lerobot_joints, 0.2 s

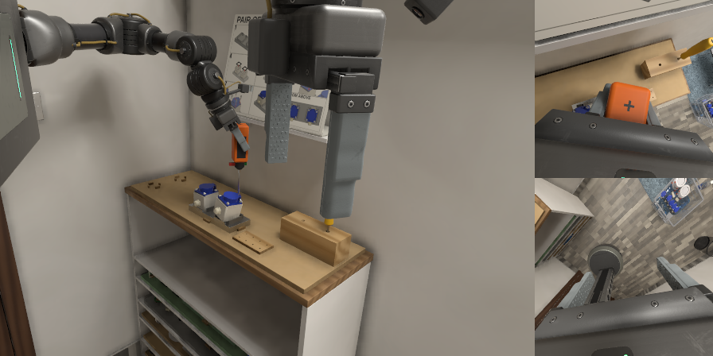R joints -27 136 36 114 -72 36 145, 441 -395 468, 0 0 -100, 0 -100 0, 110. L joints 95 54 -100 108 -62 -22 136, 601 356 274, 51 -3 -86, -5 -100 0, 42. Torso joints 910. Base. Camera 316 -661 570, 32 88 -35, 95 -32 5
{"right_j1.pos": -26.9, "right_j2.pos": 136.0, "right_j3.pos": 36.4, "right_j4.pos": 113.5, "right_j5.pos": -71.8, "right_j6.pos": 36.2, "right_j7.pos": 144.7, "right_grip.pos": 100, "left_j1.pos": 95.1, "left_j2.pos": 54.3, "left_j3.pos": -100.4, "left_j4.pos": 108.1, "left_j5.pos": -62.3, "left_j6.pos": -22.4, "left_j7.pos": 136.5, "left_grip.pos": 38, "t1.pos": 910.4, "forward.pos": 0.0, "left.pos": 0.0, "turn_left.pos": 0.0}

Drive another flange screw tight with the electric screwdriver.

{"right_j1.pos": -26.8, "right_j2.pos": 136.0, "right_j3.pos": 36.4, "right_j4.pos": 113.7, "right_j5.pos": -71.8, "right_j6.pos": 36.2, "right_j7.pos": 144.8, "right_grip.pos": 100, "left_j1.pos": 95.2, "left_j2.pos": 54.0, "left_j3.pos": -100.4, "left_j4.pos": 108.2, "left_j5.pos": -62.6, "left_j6.pos": -22.5, "left_j7.pos": 136.9, "left_grip.pos": 29, "t1.pos": 910.4, "forward.pos": 0.0, "left.pos": 0.0, "turn_left.pos": 0.0}
